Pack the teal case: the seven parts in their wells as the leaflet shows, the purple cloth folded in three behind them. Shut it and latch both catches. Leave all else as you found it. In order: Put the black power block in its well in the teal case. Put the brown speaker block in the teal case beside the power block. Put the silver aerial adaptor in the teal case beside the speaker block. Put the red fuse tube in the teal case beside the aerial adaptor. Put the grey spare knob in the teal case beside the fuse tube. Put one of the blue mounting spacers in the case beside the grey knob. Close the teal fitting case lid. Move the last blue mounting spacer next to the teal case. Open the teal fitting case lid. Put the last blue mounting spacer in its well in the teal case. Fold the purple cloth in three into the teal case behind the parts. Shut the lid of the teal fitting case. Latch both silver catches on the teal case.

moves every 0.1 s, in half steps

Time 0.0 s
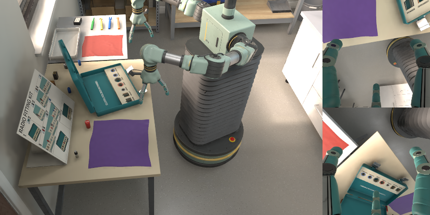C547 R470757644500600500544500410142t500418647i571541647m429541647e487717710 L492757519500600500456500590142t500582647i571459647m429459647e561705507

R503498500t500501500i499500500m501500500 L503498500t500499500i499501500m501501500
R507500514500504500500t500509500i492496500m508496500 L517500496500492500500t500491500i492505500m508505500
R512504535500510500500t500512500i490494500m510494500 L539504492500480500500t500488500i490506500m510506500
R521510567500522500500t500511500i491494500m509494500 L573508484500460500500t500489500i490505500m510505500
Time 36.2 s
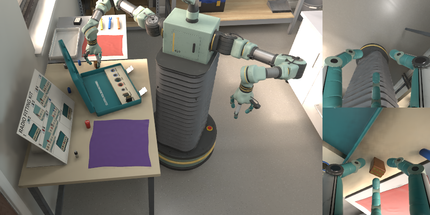C547 R401802632500600500444500583052t500466647i530517647m470517647e427723694 L601770500500600500451500413064t500540647i534480647m466480647e663724530

R501496501499500501500t500506500i495498500m505498500
hold
Rt500506500i495497500m505498500
Rt500506500i495497500m505497500
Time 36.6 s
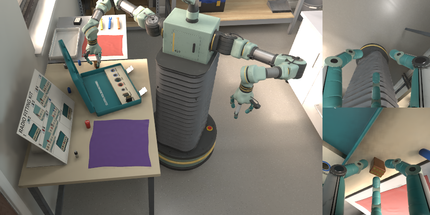C547 R401802632500600500444500583042t500472647i525515647m475515647e428723694 L601770500500600500451500413064t500540647i535480647m466480647e663724530

Rt500506500i495497500m505497500
Rt500506500i495497500m505497500
Rt500506500i495497500m505497500
Rt500506500i495497500m505497500
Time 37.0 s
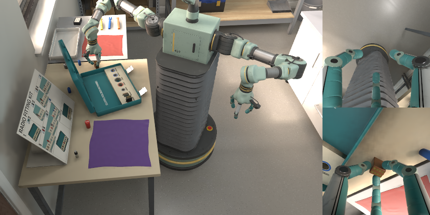C547 R401802632500600500444500583027t500480647i519511647m481511647e428723694 L601770500500600500451500413064t500540647i535480647m466480647e663724530

Rt500506500i495497500m505497500
R501494501t500502500i498499500m503498500
R501474501t500505497i493496496m507496496e501504501
R504448498501498501500t500510495i487492493m513492493
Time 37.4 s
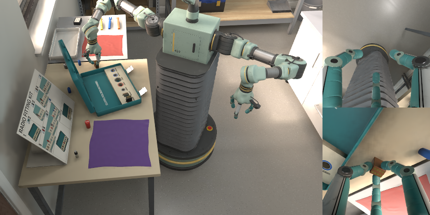C547 R401800632500600500444500583022t500483647i517510647m483510647e428723694 L601770500500600500451500413064t500540647i534480647m466480647e663724530

R513416485500490503500t500514493i483490490m517490490
R532402467502478504500
R560420433503458505500
R585450401506440505500t500512494e442510433
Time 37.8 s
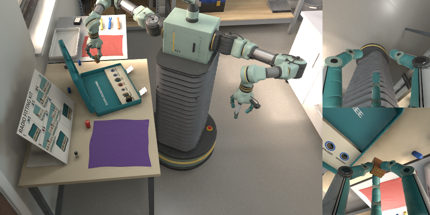C547 R407786625497600501432497573020t500484646i516509646m484509646e428720693 L601770500500600500451500413064t500540647i534480647m466480647e663724530

R602478379507428507500e417534395
R605488372509424505500
R605490372510424506500
R607490373510424504500
